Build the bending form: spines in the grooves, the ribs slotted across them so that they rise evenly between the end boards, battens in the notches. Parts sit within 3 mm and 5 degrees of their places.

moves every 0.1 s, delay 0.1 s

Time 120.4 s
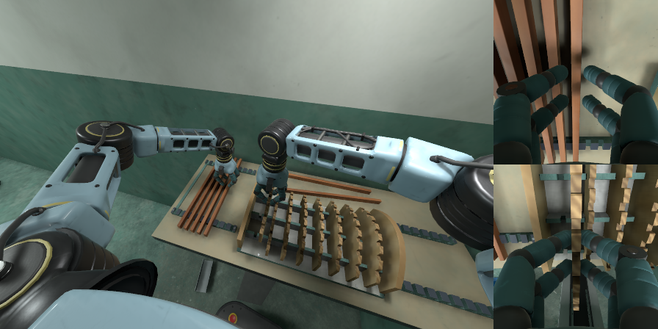C545 R514613324503600499596497472002t519491630i519510631m481510631r481491631e569544274 L477641364501600500596499472015t519515631i519484631m481484631r481516631e422558319

R488529501
R495518499
hold
hold
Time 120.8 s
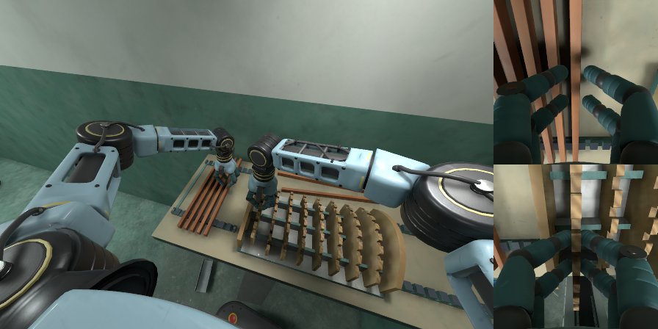C545 R511620324502600500596498472002t519491630i519510631m481510631r481491631e566547275 L477641364500600500596499472015t519515631i519484631m481484631r481516631e422558319

hold
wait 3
R502499498
hold
R502499498
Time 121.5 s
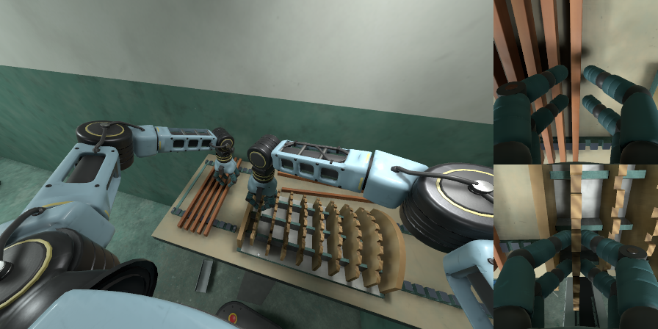C545 R511621324502600500596498472002t519491630i519510631m481510631r481491631e566548275 L477641364500600500596499472015t519515631i519484631m481484631r481516631e422558319

hold
hold
hold
R501505498499499500500
R501511498
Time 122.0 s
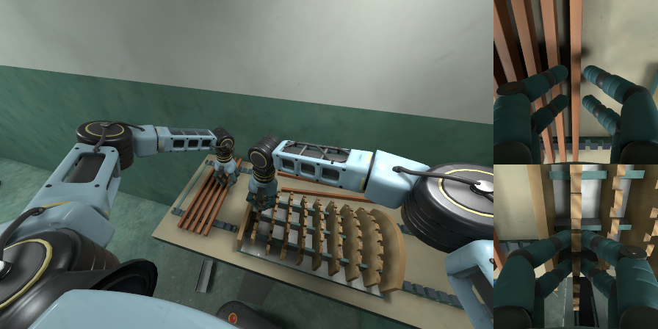C545 R511621324502600500596498472002t519491630i519510631m481510631r481491631e566548275 L477641364500600500596499472015t519515631i519484631m481484631r481516631e422558319

R501517498
R501518499
R501517499
R501515498
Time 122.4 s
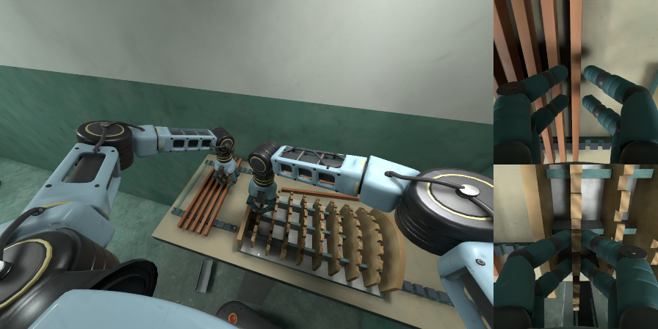C545 R511627324502600499596498473002t519491630i519510631m481510631r481491631e565551275 L477641364500600500596499472015t519515631i519484631m481484631r481516631e422558319

R501513498
R500513498
R500512499
R501511499
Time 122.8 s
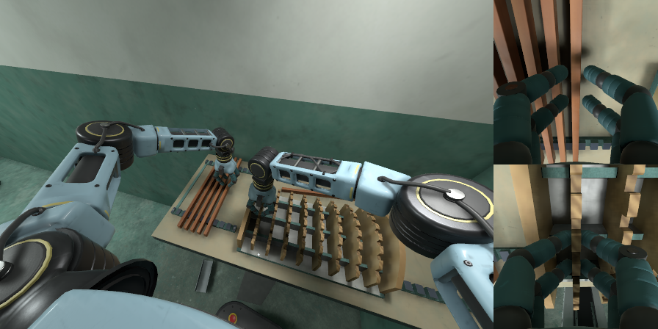C545 R511631324502600499596498473002t519491630i519510631m481510631r481491631e565553275 L477641364500600500596499472015t519515631i519484631m481484631r481516631e422558319

R501507498
hold
hold
hold
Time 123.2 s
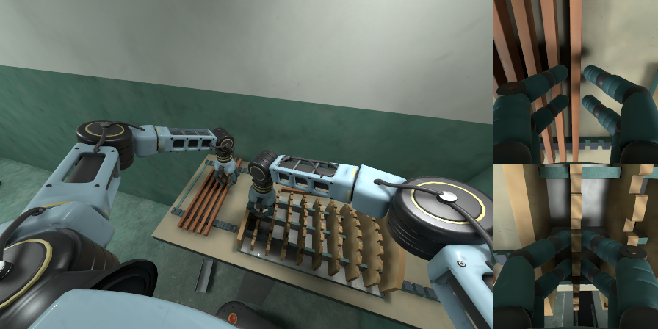C545 R511633324502600499596498473002t519491630i519510631m481510631r481491631e565555276 L477641364500600500596499472015t519515631i519484631m481484631r481516631e422558319

hold
Rt500511495i500480490m500481490r500518490 L501506499
Rt500499500i500499500m500499500r500499500 L502512499501500501500
Rt500498500i500502500m500502500r500498500 L502517499
Rt500496500i500504500m500504500r500496500 L502516499
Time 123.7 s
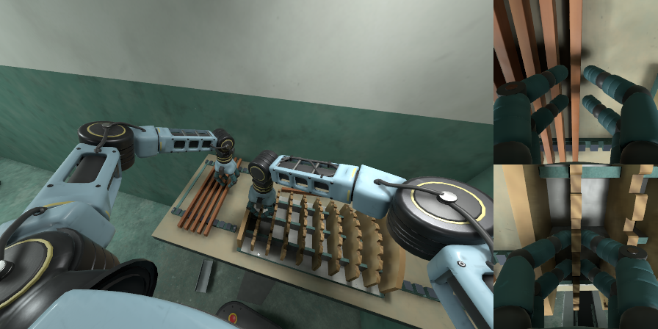C545 R511633324502600499596498473005t519490631i519511631m481511631r481489631e565555276 L477643364500600500596500472015t519515631i519484631m481484631r481516631e423559319

Ri500504500m500504500 L501513499
L500508499t500495500i500505500m500505500r500496500
Rt500498500i500502500m500502500r500498500
R500498499 Lt500495500i500498501m500498501
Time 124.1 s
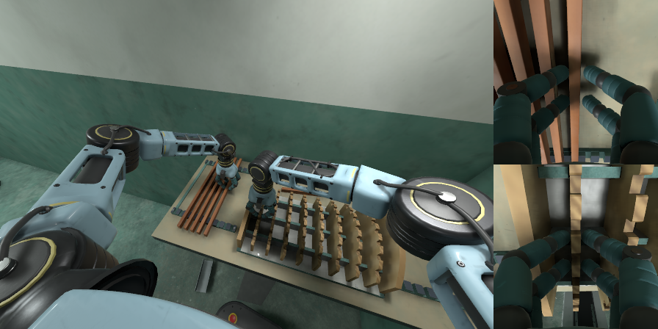C545 R511633324502600499596498473012t519487631i519515631m481514631r481486631e564555276 L478647365499600500596501472010t519514631i519487630m481487631r481514631e424560320

R500493499 L500500499t500499500i500501500m500501500r500499500
R501486499r500499500 L500498499t500491496i500514494m500514494r500487495
R507474498 L500493499t500482490i500527485m500527485r500475486
R516465496t500494501i500506500m500506500r500494500e518479496 L501485498t500477486i500533478m500534478r500467479
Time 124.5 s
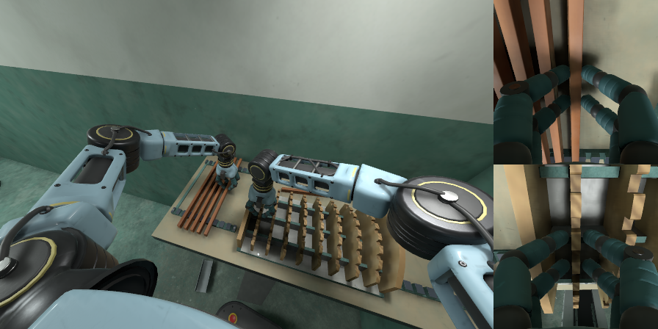C545 R511632324502600499596498473014t519485631i519515631m481515631r481485631e565554276 L478647365499600500596501472008t519512631i519488631m481488631r481513631e424560320

R533462492t500482501i500518500m500518500r500482500e533475491 L503471496500498500500r500469480
R550466487t500471500i500529500m500529500r500471500e545474485 L506459492500496500500t500479488i500532479
R562473484t500464500i500536500m500537500r500463500 L513449483500491499500
R569479484t500464499i500537499m500537499r500463499 L521446474500485499500
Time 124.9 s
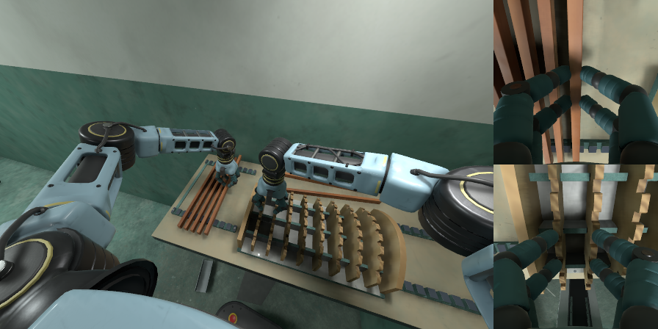C545 R523619322502600499596498473054t519464632i519534632m481534632r481466632e579545271 L479638363500600500597500475005t519510630i519489630m481489630r481511630e421556318

R571484484t500476499 L527452466500480499500
R572486483r500485499 L532461461499477500500e504483501
R572487483500500500500m500506499 L533472458499475500500e509486503
R573487483 L535479456499475500500e515487505
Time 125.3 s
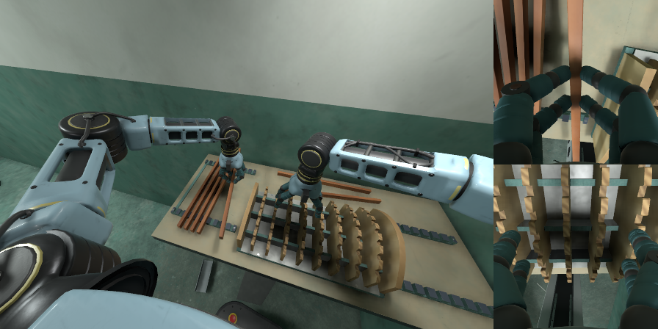C545 R545614318501600500596499473111t519434631i519565631m481564631r481435631e597541261 L487623353501600501600499496005t519510630i519489630m481489630r481511630e421550318

R573487483 L535485456499474499500
R573487483499500500500e535496460 L535488456499474499500
R573487483e531497460 L535492456499474499500
R572487483e527498460 L535494456498475499500
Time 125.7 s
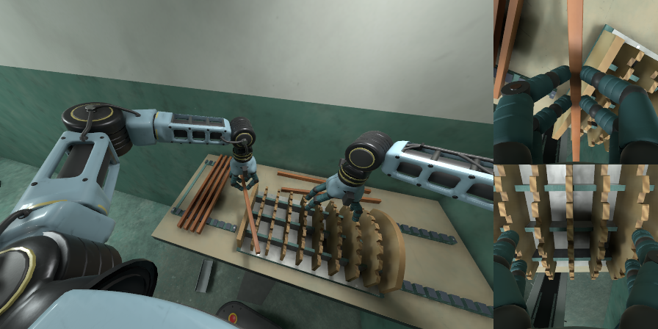C545 R565610314501600500596499473111t519434631i519566631m481566631r481434631e606540251 L497618341501600501598498521005t519510630i519489630m481489630r481511630e424548320

R572487484500500500500e523500462 L535496457498475498500
R572487484 L535497457499475498500
R572487484 L534498457499474498500
R571487483 L534499457499474499500
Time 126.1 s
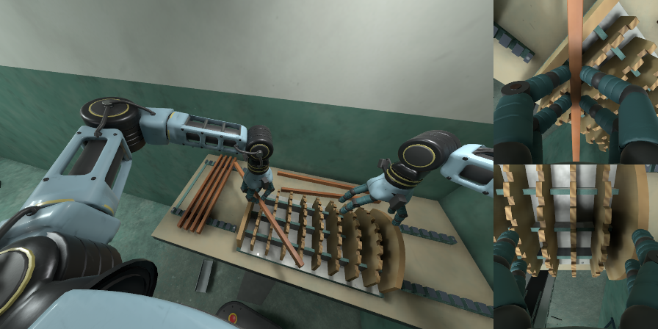C545 R592605308500600500596500473111t519434631i519566631m481566631r481434631e616540235 L510617326503600501586497551005t519510630i519489630m481489630r481511630e435546323

R571487483500500500500 L534499457498474499500t500480490
R570487484e508502478 L534499457498474499500
R565488485e505500484 L534499457498474498500
R557489487 L534499457498475498500
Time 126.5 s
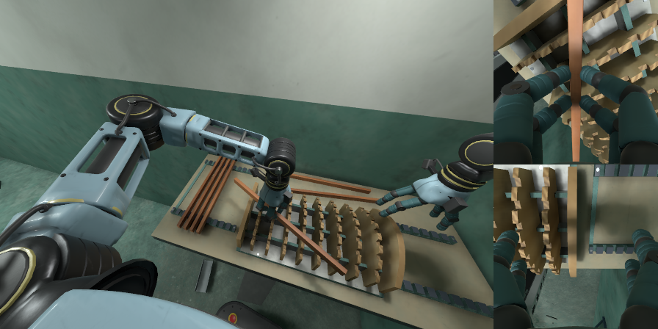C545 R612602304499600500596501473111t519434631i519566631m481566631r481434631e619542228 L520617314503600500570498571005t519510630i519489630m481489630r481511630e444546324

R543491490 L533499457498475498500
R531493492 L532500458498475499500
R517495495 L530504461498477499500
L526509466498480499500
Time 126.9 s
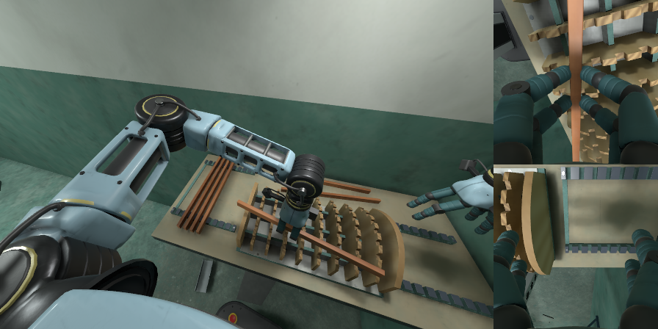C545 R628599301499600500596501473111t519434631i519566631m481566631r481434631e620542224 L532617301504600500547498588005t519511630i519489630m481489630r481511630e458546323

L518514475499485498500
R499499500 L510516484499490499500
L504512492
L501506497500498499500
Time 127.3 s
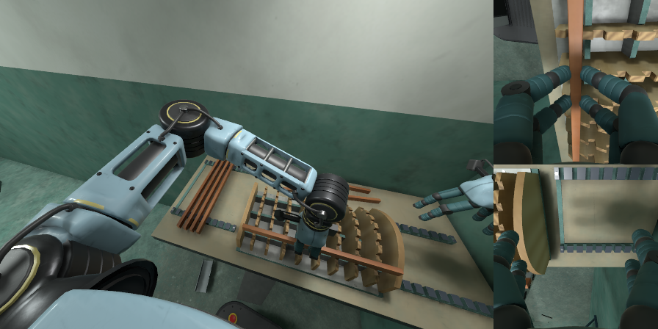C545 R630599300500600500596500473111t519434631i519566631m481566631r481434631e620542224 L539621291505600500529499596005t519511630i519489630m481489630r481511630e468549321

hold
hold
hold
hold
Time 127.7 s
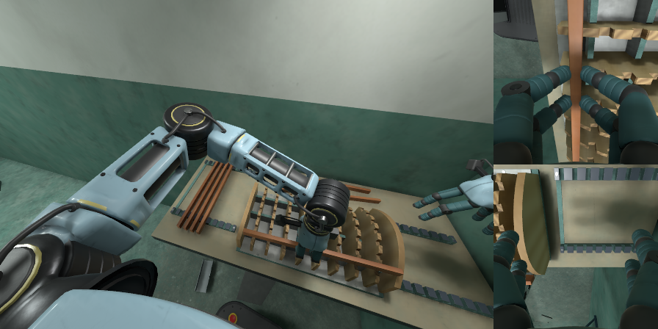C545 R630599300500600500596500473111t519434631i519566631m481566631r481434631e620542224 L540622291506600500528499596005t519511630i519489630m481489630r481511630e468549320

hold
R497499500
R496499500 L498500500
hold
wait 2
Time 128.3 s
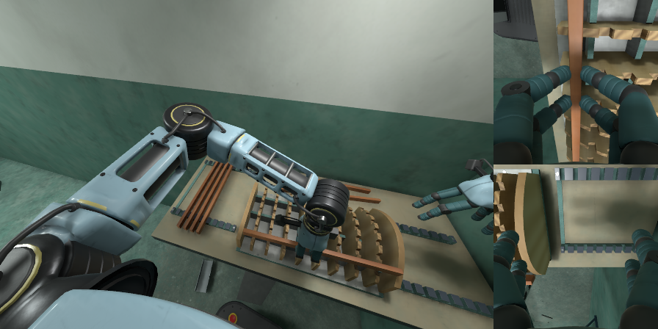C545 R630599301500600500596500473111t519434631i519566631m481566631r481434631e620542224 L540623291506600500528499596005t519511630i519489630m481489630r481511630e468549320

hold
L498503500495501501500
L497506500489502503500
L498510502485502504500
L499512503485501504500i500533478m500533477
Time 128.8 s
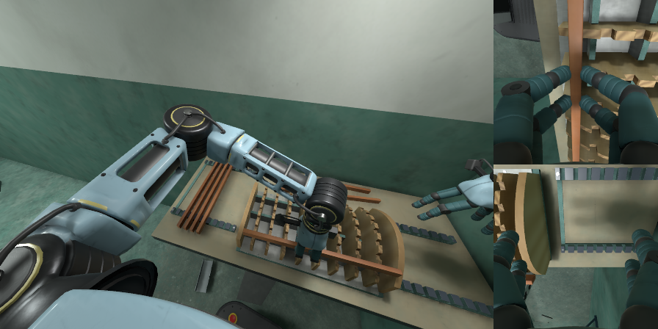C545 R630599301500600500596500473111t519434631i519566631m481566631r481434631e620542225 L539624291504600493529506596005t519511630i519489630m481489630r481511630e467552321

L500510504
L500506503
L499504501503500499500
L499505498509500497500
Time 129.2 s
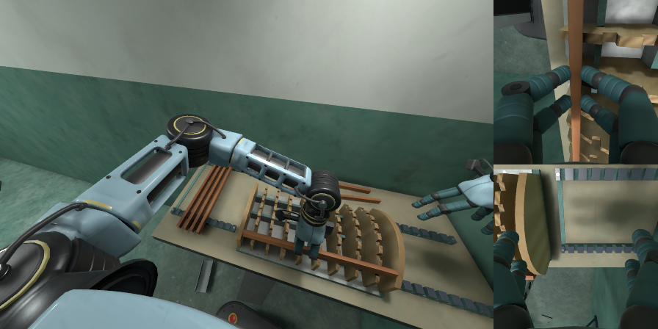C545 R630599301500600500596500473111t519434631i519566631m481566631r481434631e620542224 L540627292501598482529517594005t519511630i519489630m481489630r481511630e467555321

L498507496513500496500
L498507495513499495500e508489497
L498506496511499496500
hold
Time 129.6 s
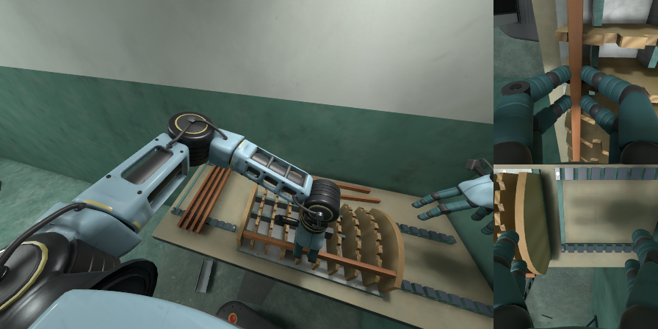C545 R630599301500600500596500473111t519434631i519566631m481566631r481434631e620542225 L540629292504600493529505596005t519511630i519489630m481490630r481511630e468553321

L498501498504500499500
hold
hold
hold
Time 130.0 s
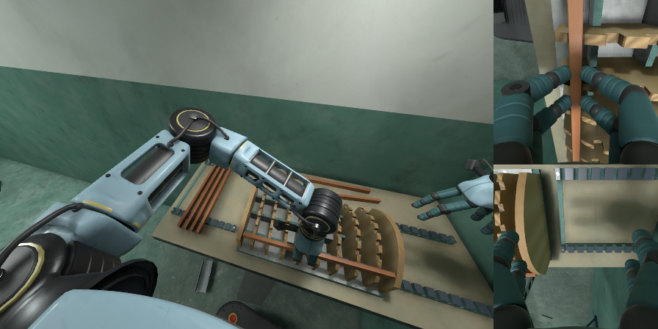C545 R630599301500600500596500473111t519434631i519566631m481566631r481434631e620542225 L540630291506600500529498596005t519511630i519489630m481490630r481511630e470551320

Lt500485493i500526485m500526484r500476487
Lt500495498i500509496m500510496r500491496
Lt500501500i500499500m500499500r500501500
Lt500503500i500497500m500497500r500503500
Lt500503500i500497500m500497500r500503500
hold
L499500499
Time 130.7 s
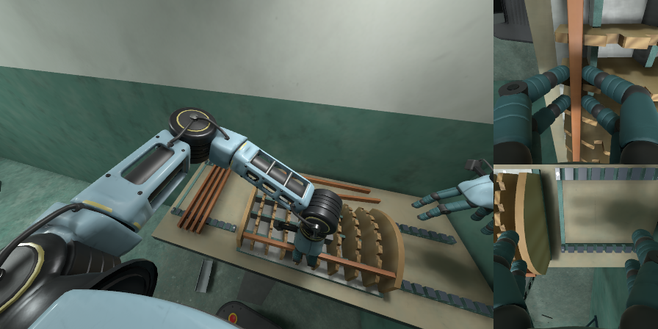C545 R630599301500600500596500473111t519434631i519566631m481566631r481434631e620542224 L539630291506600500529498596012t519514630i519486630m481486631r481514630e470551320

Lt500502500i500498500m500498500r500501500
L499499499m500497500r500502500
L499493499t500502501i500498501r500502501
L497486501500501500500
L492478507500504500500
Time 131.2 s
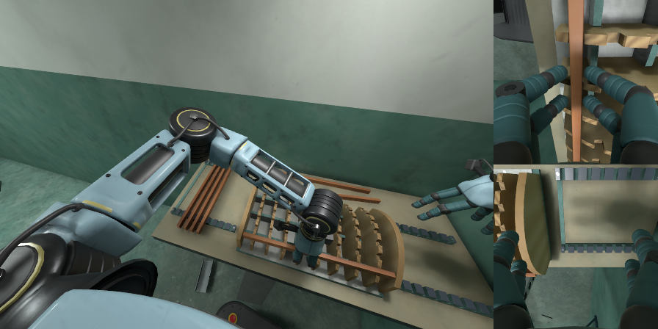C545 R630599301500600500596500473111t519434631i519566631m481566631r481434631e620542224 L540629291506600500529498596017t519517631i519483631m481483631r481517631e470551320

L486474514500508500500t500501500
L476478524501515500500
L468487533501520500500t500499499i500502499r500499499
L463494539501523500500t500495499i500507498m500505499r500494498
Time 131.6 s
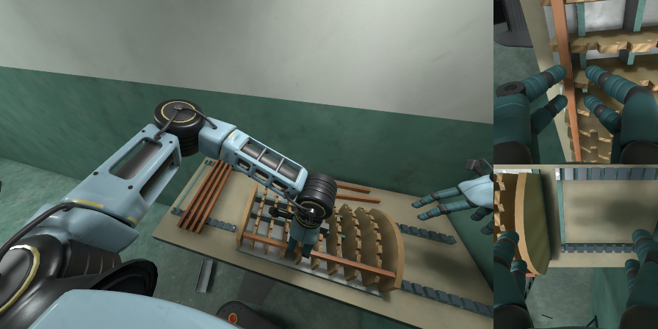C545 R630599301500600500596500473111t519434631i519566631m481566631r481434631e620542224 L533622298506600500542498591018t519517631i519483631m481483631r481517631e460547323

L461499542501524500500t500501500i500501500m500499500r500499500
L461501542501525500500t500498500i500505499m500504499r500495499
L461501542501525501500t500501501i500498501m500499501r500502501
L461501541502525501500
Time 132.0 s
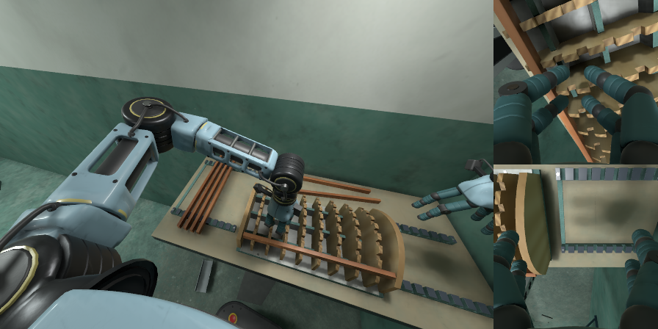C545 R630599301500600500596500473111t519434631i519566631m481566631r481434631e620542224 L523621309506600499562497578013t519516631i519487630m481485630r481514630e448547324

L460501541502525501500m500499501
L460502542502525501500
L460502542502525501500
L461502542502526501500
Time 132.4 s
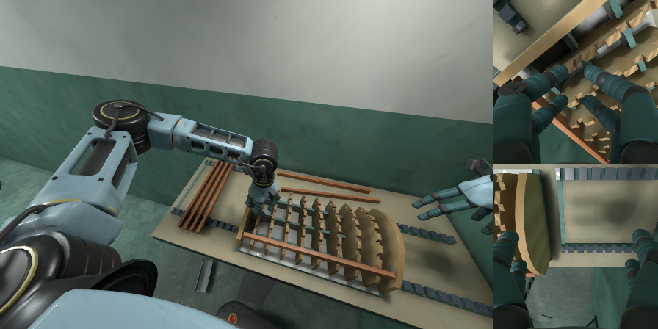C545 R630599301500600500596500473111t519434631i519566631m481566631r481434631e620542224 L509622325505600498583497555015t519516631i519485631m481484631r481516631e431549322

L461501541501526501500e471501492
L461501541501525501500e475500492
L461501542501525501500e477501492
L461502542502525501500e482501493
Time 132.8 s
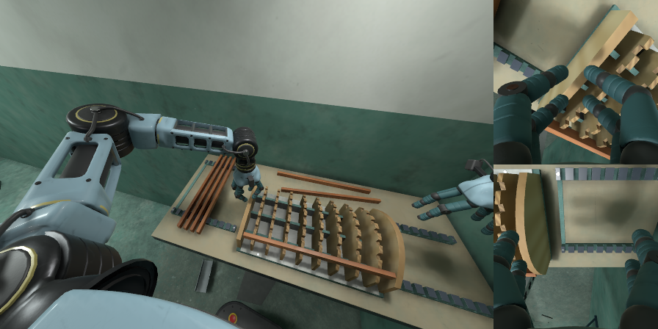C545 R630599301500600500596500473111t519434631i519566631m481566631r481434631e620542224 L498623337504600498595497533015t519516631i519485631m481484631r481516631e424549320

L461503541502525502500
L461505541502525502500
L461508541502525502500
L461515541502526501500
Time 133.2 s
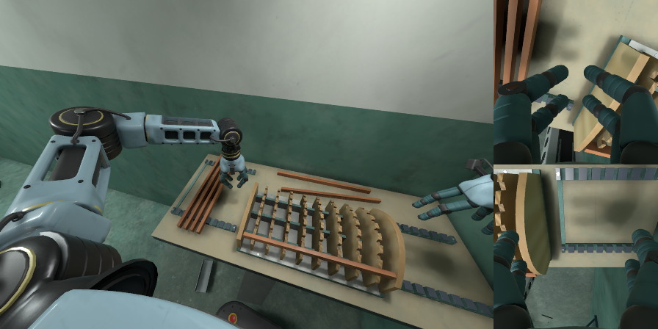C545 R630598301500600500596500473111t519434631i519566631m481566631r481434631e620542224 L485623351502600498600498505015t519516631i519485631m481484631r481516631e418549318

L462523540502525501500
L468531534501521501500
L475537526501516501500
L484535516501510501500
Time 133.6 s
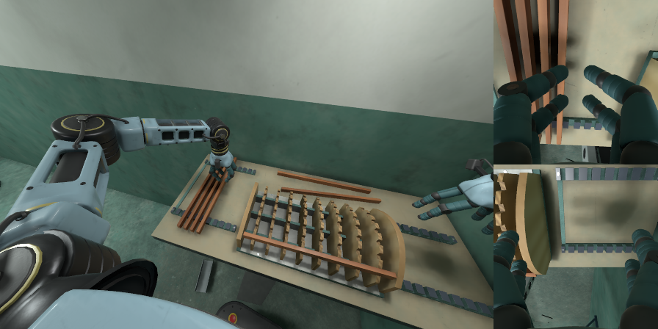C545 R630598301500600500596500473111t519434631i519566631m481566631r481434631e621542224 L473633364501600499597499477015t519516631i519485631m481484631r481516631e417554317

L492528508
L496517502
L499508500501501500500
hold
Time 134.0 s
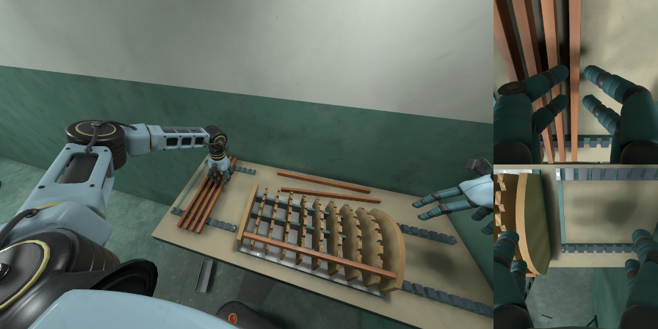C545 R630598300500600500596500473111t519434631i519566631m481566631r481434631e620542224 L470640366500600499596500473015t519516631i519485631m481484631r481516631e418557318

hold
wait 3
L500499498
L501499498
hold
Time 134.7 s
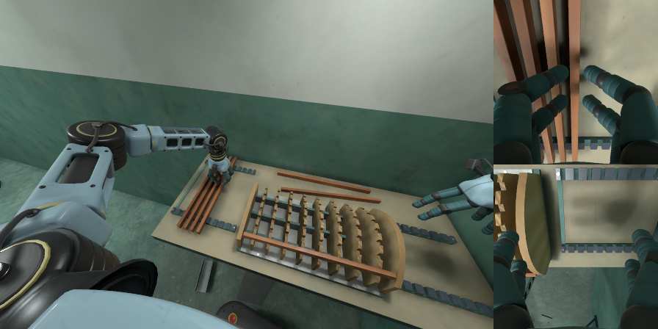C545 R630598301500600500596500473111t519434631i519566631m481566631r481434631e620542224 L471640366500600499596500472015t519516631i519485631m481484631r481516631e418557318

hold
hold
hold
L499506499
L498513500501500500500
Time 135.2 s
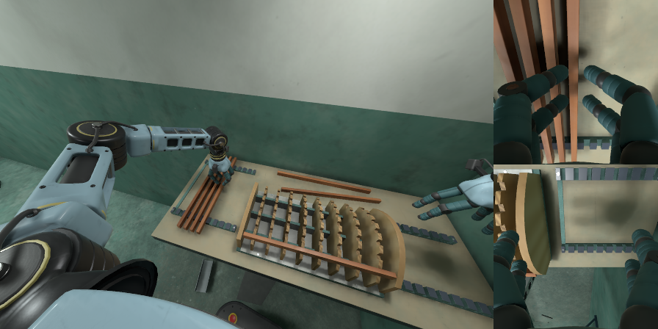C545 R630598301500600500596500473111t519434631i519566631m481566631r481434631e620542224 L471640366500600499596500472015t519516631i519485631m481484631r481516631e418557318

L498517500
L498516500
L499513499
L499508499t500494500i500505500m500505500r500495500
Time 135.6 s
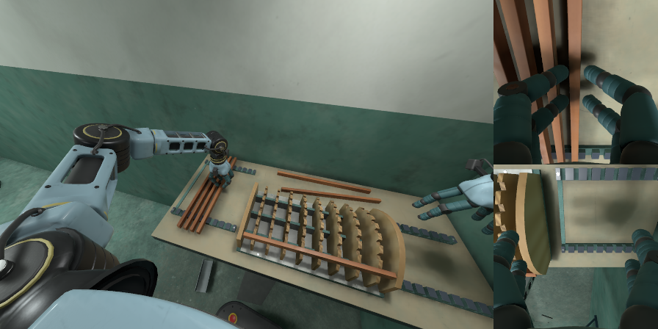C545 R630598301500600500596500473111t519434631i519566631m481566631r481434631e620542224 L470645366500600500596500472014t519516631i519485631m481485631r481516631e419559318

hold
Lt500494500i500499501m500499501r500495500
L499500499t500495498i500505498m500505498r500494498
L499499499t500487493i500519490m500519491r500481491
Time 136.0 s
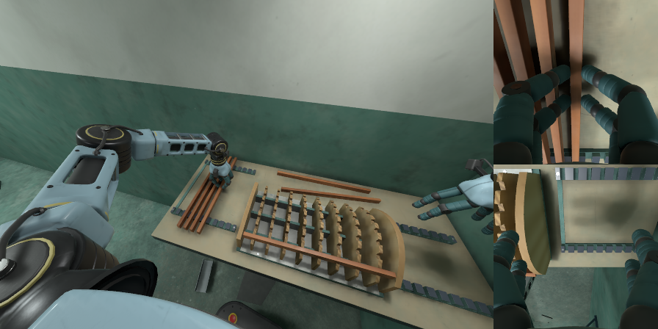C545 R630598301500600500596500473111t519434631i519566631m481566631r481434631e620542224 L470647367500600500596500472009t519512632i519487631m481488631r481513631e420559319

R499499500 L498494499t500479488i500531481m500531481r500471482
L499485499t500477487i500534478m500534478r500468479
L502471497500498500500e496488499
L506459493500496499500e493482498
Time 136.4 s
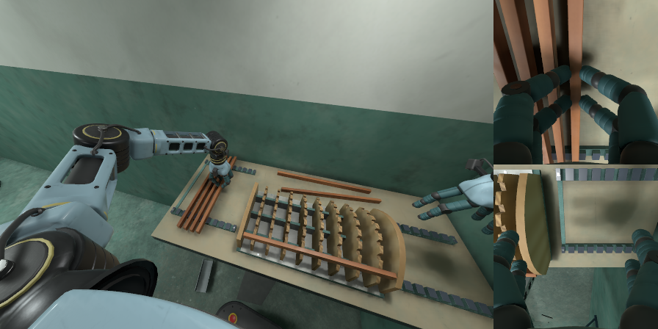C545 R630598301500600500596500473111t519434631i519566631m481566631r481434631e620542224 L470644366500600500596500472005t519510630i519489630m481489630r481511630e419559318

L515452483500490499500
L525449475499485499500t500479488
L532455468499479499500
L537462463499476499500
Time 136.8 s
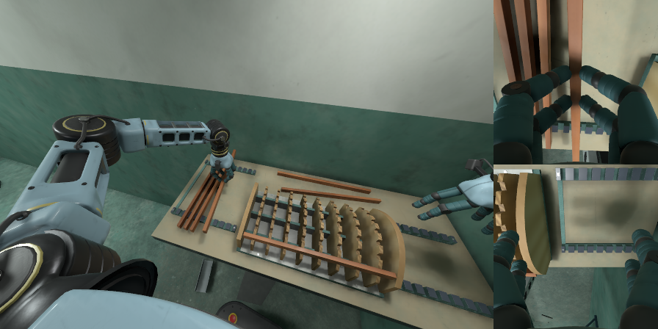C545 R630599301500600500596500473111t519434631i519566631m481566631r481434631e620542224 L476629361501600500599499483005t519510630i519489630m481489630r481511630e416553317

L539472461499475498500
L540478460499475498500
L540483460498474498500
L539487459498474498500e522491508
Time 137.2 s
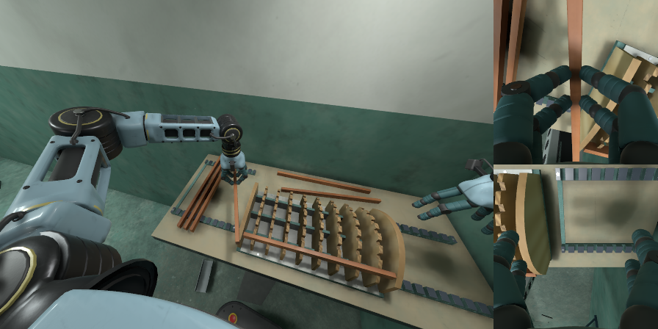C545 R630599301500600500596500473111t519434631i519566631m481566631r481434631e620542224 L490620348503600501599497515005t519510630i519489630m481489630r481511630e419549318

L539489460498474498500
L539491460498475498500
L539492460498475498500
L539492460498475498500
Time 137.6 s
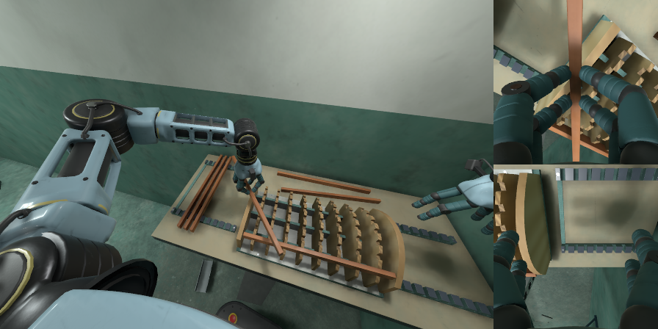C545 R630599301500600500596500473111t519434631i519566631m481566631r481434631e620542224 L503617335505600500590496543005t519510630i519489630m481489630r481511630e427546321

L539492460498474498500
L539492460497474498500
L539492460497474498500e537492504
L539492460497475498500
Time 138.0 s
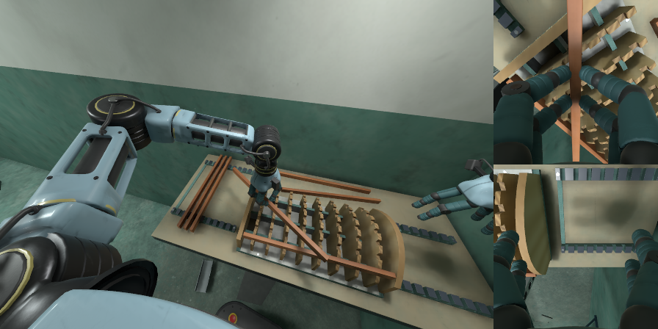C545 R630599301500600500596500473111t519434631i519566631m481566631r481434631e620542224 L517614323506600499574496567005t519510630i519489630m481489630r481511630e438544323

L539492460497475498500
L539492461497474498500
L538494461497474498500
L538498461497475498500
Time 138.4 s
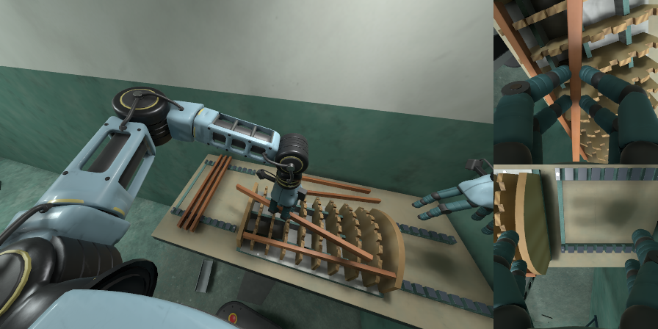C545 R630599301500600500596500473111t519434631i519566631m481566631r481434631e620542224 L528612312508600499555496583005t519510630i519489630m481489630r481511630e448542323

L534506464498477498500
L529513469498480498500
L520518478498486498500t500480489i500534477m500533477r500469480
L511519487
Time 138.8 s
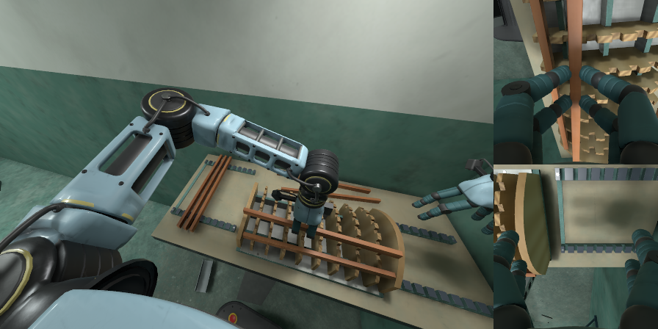C545 R630599301500600500596500473111t519434631i519566631m481566631r481434631e620542225 L540615300510600499531498595005t519510630i519489630m481489630r481511630e463543321

L504514494499496499500
hold
hold
hold
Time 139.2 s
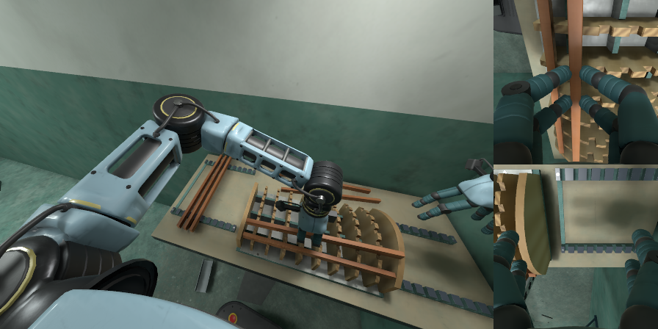C545 R630599301500600500596500473111t519434631i519566631m481566631r481434631e620542224 L542619299510599499527498596005t519510630i519489630m481489630r481511630e465545321

hold
hold
hold
L497500500
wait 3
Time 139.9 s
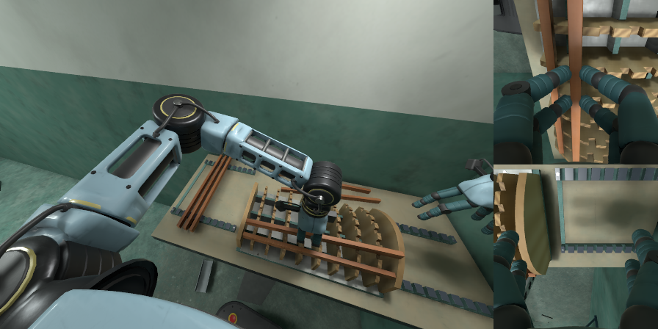C545 R630599301500600500596500473111t519434631i519566631m481566631r481434631e620542224 L542619299510599499527498596005t519510630i519489630m481489630r481511630e465545321

hold
L498503501493502502500
L498507502487503504500
L499511503482503505500
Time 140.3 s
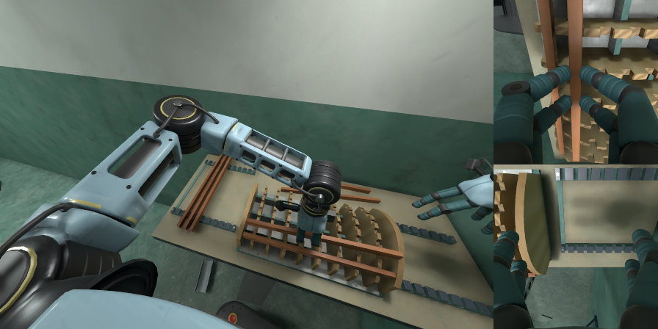C545 R630599301500600500596500473111t519434631i519566631m481566631r481434631e620542225 L541620299508599493529505596005t519510630i519489630m481489630r481511630e464547322

L500513504482502505500
L501510504
L501506504
L500504501503500498500
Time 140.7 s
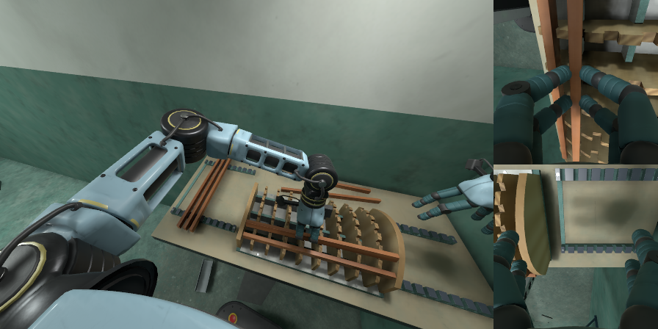C545 R630599301500600500596500473111t519434631i519566631m481566631r481434631e620542224 L542623300504597477530520593005t519510630i519489630m481489630r481511630e465552321

L498505498510499496500
L498506496515498495500
L498506495517498495500
L498506495514499496500e504487498
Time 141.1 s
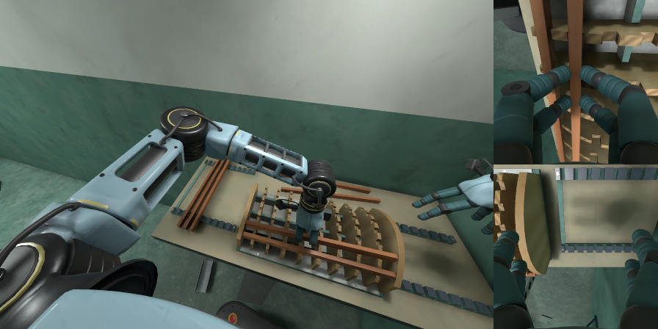C545 R630599301500600500596500473111t519434631i519566631m481566631r481434631e620542225 L542625300508599490529507595005t519510630i519489630m481489630r481511630e466550322

L498504496509499497500e504490498
hold
hold
hold
